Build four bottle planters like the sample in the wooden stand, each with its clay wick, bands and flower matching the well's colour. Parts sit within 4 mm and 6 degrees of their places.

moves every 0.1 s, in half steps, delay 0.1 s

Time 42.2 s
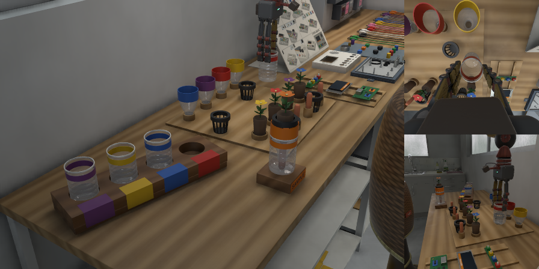C528 R554609608500600500555500583056e596481530

R452442416500506500500
R446466406499508499500
R445488399497510500500
R445498399497508500500
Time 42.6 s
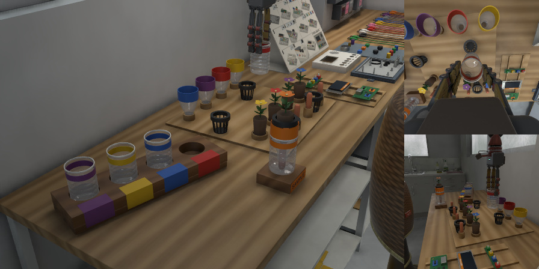C528 R543601589500600501560499580056e593472518

R447504398499508501500
R445504399499508501500
R445506399499510501500
R445504399499510501500
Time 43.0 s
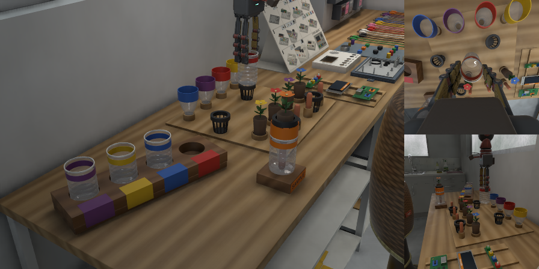C528 R532603571500600501564499577056e589469510

R445504399499508501500
R446504398499508501500
R448506399499508501500
R446504401499508501500
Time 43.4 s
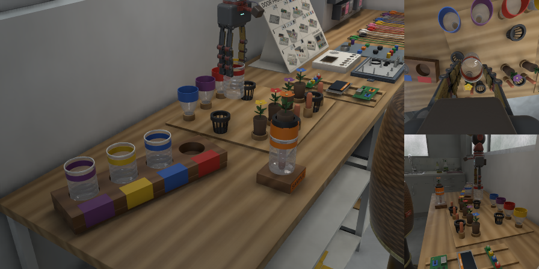C528 R519604547500600501569499572056e582466497

R445504399497508500500
R445504399497508500500
R446506401499510501500
R446506401499510501500
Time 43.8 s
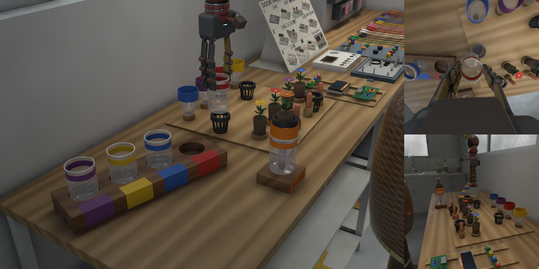C528 R508606529501600501573499568056e577467490

R446508401499508501500
R448512402499508501500
R451520409499508501500
R458526422499506501500
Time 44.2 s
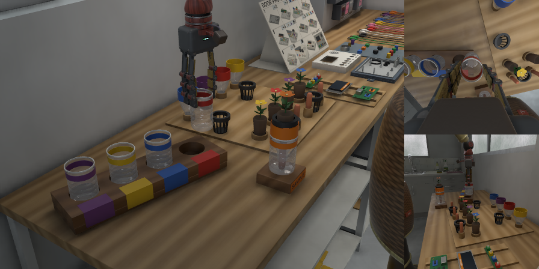C528 R495609506501600501578499562056e569470479

R475532450499504501500
R491530478
R502518496
hold
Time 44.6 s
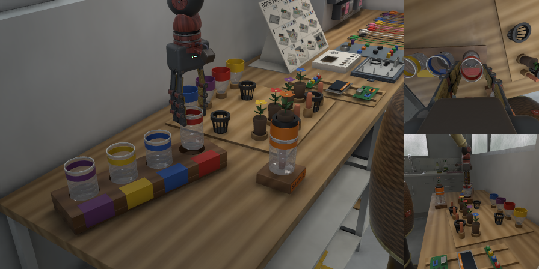C528 R491616499501600500579499561056e564473476

hold
hold
R499502499
R499508499
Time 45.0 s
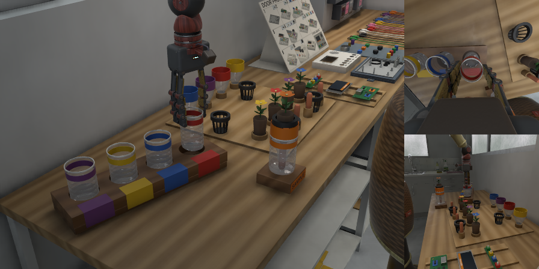C528 R491616499500600500579500561056e564474477

R500510500
R503510500
R504514499
R504520499
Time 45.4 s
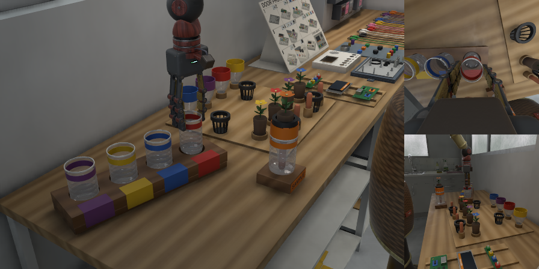C528 R490619499500600500579500561056e563475477

R503522500
R503520500500500500520
hold
R504502499
